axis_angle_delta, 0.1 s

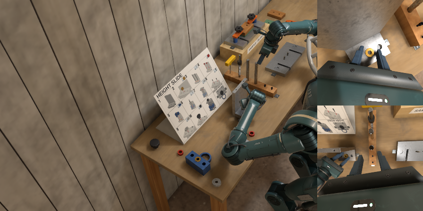R 462 -176 220, 31 6 -95, 19 -98 0, 42. L 433 -3 44, 41 -34 -85, -65 -76 0, 37. Base. Camera -235 1193 1531, 52 -46 -72, -77 -62 -15

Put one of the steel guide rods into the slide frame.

right position: 0.4 -0.1 -1.2; rotation: 0.27 -0.23 0.93 0.1
left position: 0.0 0.0 0.0
base: 0.0 0.0 0.0
